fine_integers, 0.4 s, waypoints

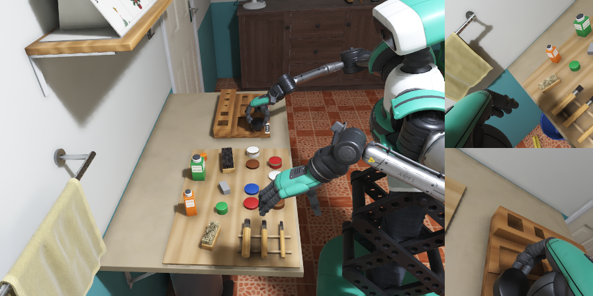R 540 -254 66, 9 -2 -100, 97 -22 9, 45, tips 15 16 124, 24 76 126, 6 76 125, -10 43 56, -22 41 51. L 331 420 264, 0 0 -100, -100 0 0, 96, tips 15 12 123, 21 -106 124, 4 -106 125, -13 -107 122, -28 -104 102. Base. Camera 286 1014 857, 26 -77 -58, -96 -26 -8
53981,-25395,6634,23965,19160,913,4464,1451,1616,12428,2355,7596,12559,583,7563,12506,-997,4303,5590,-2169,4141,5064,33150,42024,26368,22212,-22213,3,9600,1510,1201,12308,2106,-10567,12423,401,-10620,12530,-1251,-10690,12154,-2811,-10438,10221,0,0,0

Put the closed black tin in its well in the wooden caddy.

54187,-27343,6330,23956,19138,921,3032,1622,3106,12189,2266,6811,12438,587,6809,12314,-1006,4342,5565,-2134,4140,5064,33128,42084,26377,22213,-22216,-3,9600,1510,1201,12308,2106,-10566,12423,401,-10620,12530,-1251,-10690,12154,-2811,-10439,10221,25,-18,3
